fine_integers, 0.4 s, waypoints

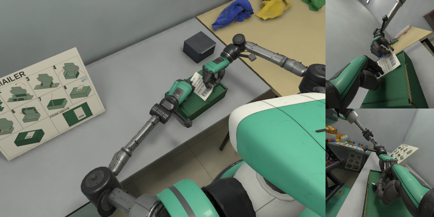R 473 -186 911, -37 38 -85, 11 92 37, 0, tips 18 39 106, 20 50 108, 7 45 63, -10 43 56, -22 41 51. L 508 -109 887, 32 -52 -79, -35 71 -61, 6, tips 16 -37 123, 21 -58 126, 4 -58 125, -12 -58 122, -28 -61 109. Base. Camera 14 300 1777, 45 -26 -85, -46 -89 2
47256,-18591,91110,-505,-26888,-5448,0,1762,3922,10646,1951,5026,10841,664,4468,6286,-1002,4277,5574,-2180,4140,5080,50823,-10909,88747,-6576,27244,-9039,637,1560,-3652,12299,2133,-5788,12568,381,-5790,12494,-1248,-5774,12167,-2792,-6058,10929,0,0,0

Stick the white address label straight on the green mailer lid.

47511,-18396,91193,-896,-27428,-5737,0,2059,4872,10145,2143,4078,10143,664,4473,6283,-1015,4305,5554,-2112,4056,5146,52107,-8741,88610,-6680,27372,-8744,3503,1238,-829,12637,2131,-5792,12567,384,-5718,12564,-1251,-5798,12173,-2790,-6062,10928,-65,16,4
